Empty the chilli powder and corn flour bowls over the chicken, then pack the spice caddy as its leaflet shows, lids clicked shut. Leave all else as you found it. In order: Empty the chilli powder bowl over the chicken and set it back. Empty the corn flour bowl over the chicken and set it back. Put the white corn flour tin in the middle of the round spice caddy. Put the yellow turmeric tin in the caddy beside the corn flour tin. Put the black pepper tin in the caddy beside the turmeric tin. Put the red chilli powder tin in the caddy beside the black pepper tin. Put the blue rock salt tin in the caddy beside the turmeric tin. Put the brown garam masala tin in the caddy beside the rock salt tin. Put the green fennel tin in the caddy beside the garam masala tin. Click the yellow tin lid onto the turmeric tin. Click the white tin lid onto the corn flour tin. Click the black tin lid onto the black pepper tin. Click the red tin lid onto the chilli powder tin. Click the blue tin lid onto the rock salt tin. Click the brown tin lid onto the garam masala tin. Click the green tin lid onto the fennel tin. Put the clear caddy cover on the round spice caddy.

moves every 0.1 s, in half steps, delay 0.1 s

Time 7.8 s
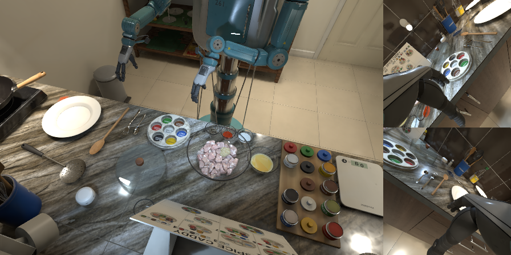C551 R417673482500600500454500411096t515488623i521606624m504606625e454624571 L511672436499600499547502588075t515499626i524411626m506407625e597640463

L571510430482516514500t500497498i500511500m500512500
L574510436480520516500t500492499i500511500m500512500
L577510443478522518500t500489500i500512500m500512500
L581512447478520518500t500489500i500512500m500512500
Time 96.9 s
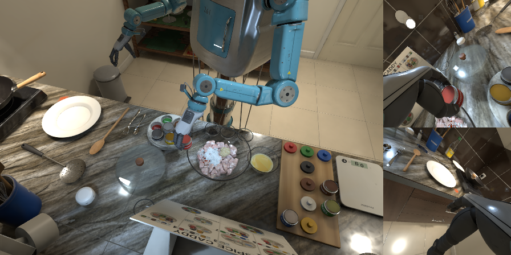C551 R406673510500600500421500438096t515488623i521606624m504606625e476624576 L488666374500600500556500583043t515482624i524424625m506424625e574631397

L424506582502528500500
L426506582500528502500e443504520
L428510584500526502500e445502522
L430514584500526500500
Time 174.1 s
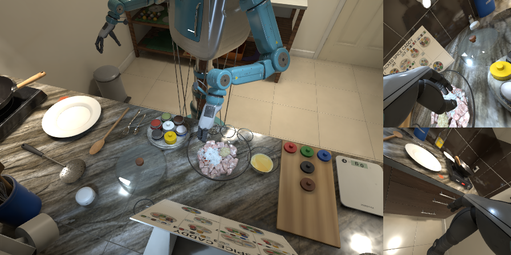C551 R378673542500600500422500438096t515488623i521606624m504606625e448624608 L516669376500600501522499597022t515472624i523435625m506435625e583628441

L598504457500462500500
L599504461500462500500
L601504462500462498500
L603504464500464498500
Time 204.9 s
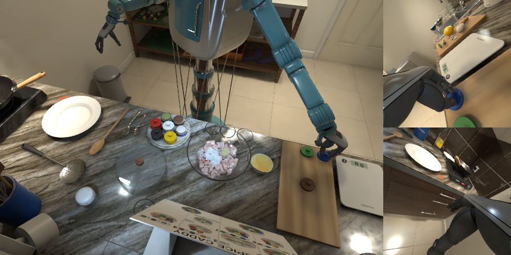C551 R378673542500600500422500438096t515488623i521606624m504606625e448624608 L635689370500600500401500516009t515467625i524444626m507443626e592622443

Lt502482494
Li498508497m499509496
hold
Lt501485495i499507498m500508496
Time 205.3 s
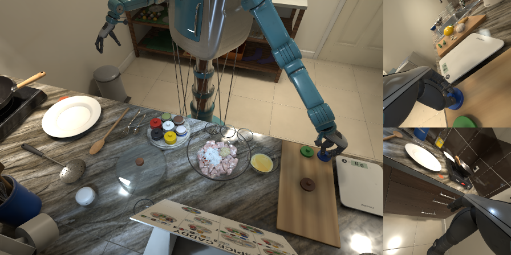C551 R378673542500600500422500438096t515488623i521606624m504606625e448624608 L635689370500600500401500516007t515465625i524444625m506443626e592622443

Lt501487496i499506498
Lt501485495i499507497
L500500500t501482494i498508497m499509496
L500490500
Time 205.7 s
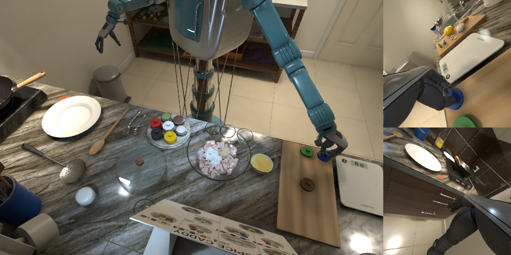C551 R378673542500600500422500438096t515488623i521606624m504606625e448624608 L635689370500600500401500516007t515465625i524444625m507443626e592622443

L498476500t500485495i498506498m499508496
L484454498500508500500t500488496i499505498m500507497
L464438498500516500500
L438436495500522500500t501487496i499506498m500508497
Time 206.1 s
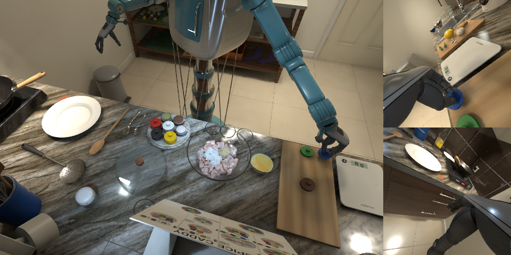C551 R378673542500600500422500438096t515488623i521606624m504606625e448624608 L632680370500600500402500521007t515465625i524444625m506443626e594622447

L416446494500526500500t501485495i499507498m499508496e509502527
L402460493500528500500t501483494m499509495e504504521
L396472496502528500500t501482494i498508497
L392478497502530502500i498507497
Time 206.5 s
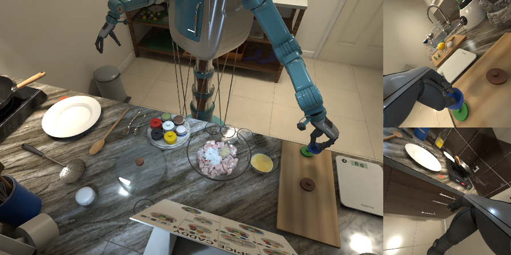C551 R378673542500600500422500438096t515488623i521606624m504606625e448624608 L613671369501600500408501540006t515465625i524445625m506443626e595623452

L389482499500532502500t501483494m500510496
L391488503500534502500
L391492505500534502500e494506501
L390494507502534500500
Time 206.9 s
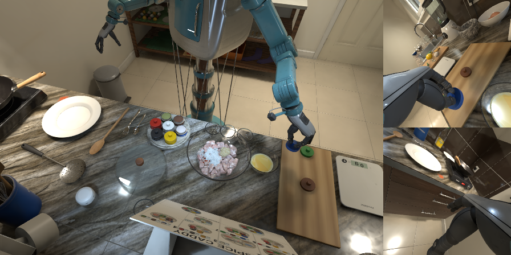C551 R378673542500600500422500438096t515488623i521606624m504606625e448624608 L589668369500600500420501560006t515465625i524445625m507442626e593626454

L392494509502534500500
L392496511500534502500
L391498515500534502500
L391498517500534502500
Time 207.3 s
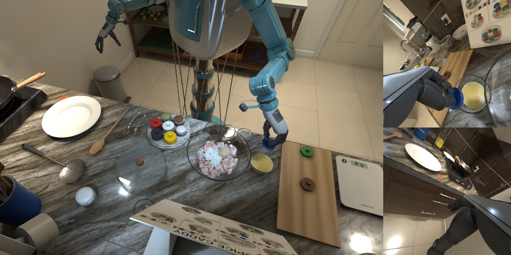C551 R378673542500600500422500438096t515488623i521606624m504606625e448624608 L567667371501600500438501578006t515465625i524445625m507442626e590628453

L393498520502534500500e486504484
L395500522502534500500e484504482
L396500524500534502500e480508484
L394500528500534502500e476510483
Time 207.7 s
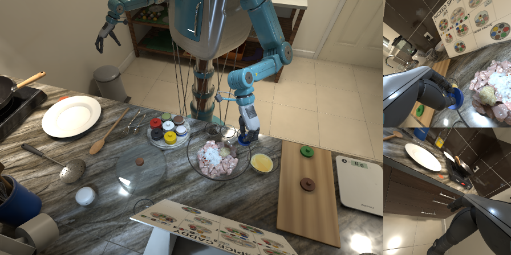C551 R378673542500600500422500438096t515488623i521606624m504606625e448624608 L544667376501600500459501591006t515465625i524445625m507442626e586629450

L396500530502534502500
L398500532502534502500
L397500536500534500500
L399500540500532500500
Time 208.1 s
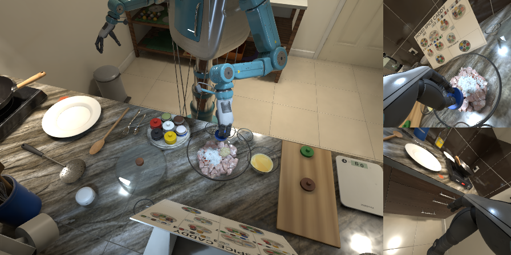C551 R378673542500600500422500438096t515488623i521606624m504606625e448624608 L522667383501600500483500599006t515465625i524445625m507442626e579632446

L401500541500530502500
L400502543502530502500
L402506547502530502500e451512488
L406512547500528500500e453512492
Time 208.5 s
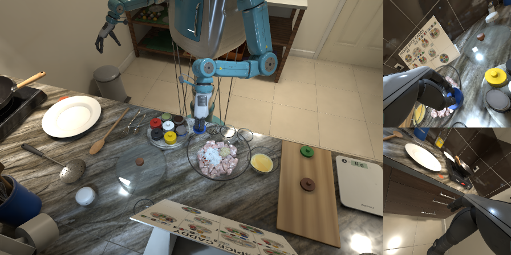C551 R378673542500600500422500438096t515488623i521606624m504606625e448624608 L501668392500600500505500600006t515465625i524445625m507442626e569635443

L414520546500524500500e452514500
L436530535500518502500
L463534520500514502500
L485522508
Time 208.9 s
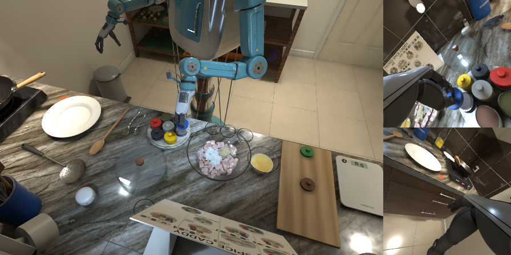C551 R378673542500600500422500438096t515488623i521606624m504606625e448624608 L487673399501600500519500598006t515465625i524445625m507442626e561637444

hold
hold
hold
hold
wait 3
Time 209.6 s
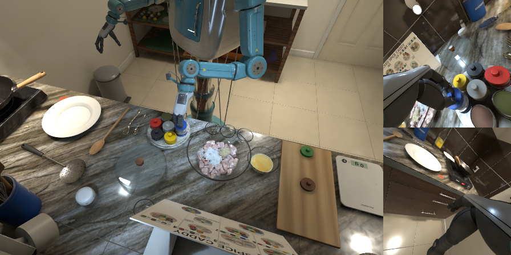C551 R378673542500600500422500438096t515488623i521606624m504606625e448624608 L486674399500600500520500598006t515465625i524445625m507442626e561637444

hold
L502516498
L502530498
L500532500
L500528502
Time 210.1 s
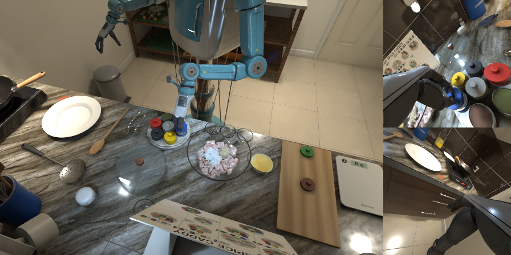C551 R378673542500600500422500438096t515488623i521606624m504606625e448624608 L487679399500600500520500598006t515465625i524445625m507442626e562638446

L500524502
L500522500
L502520500
L502528500
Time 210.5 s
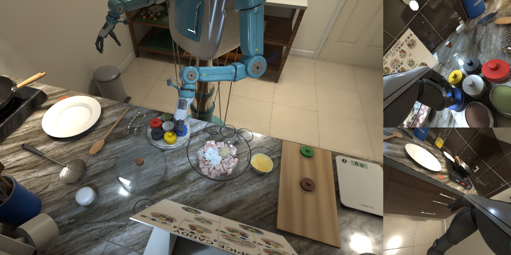C551 R378673542500600500422500438096t515488623i521606624m504606625e448624608 L486682399499600499520501598006t515465625i524445625m507443626e562638446

L502528500
hold
L502516500502500498500
L502506500
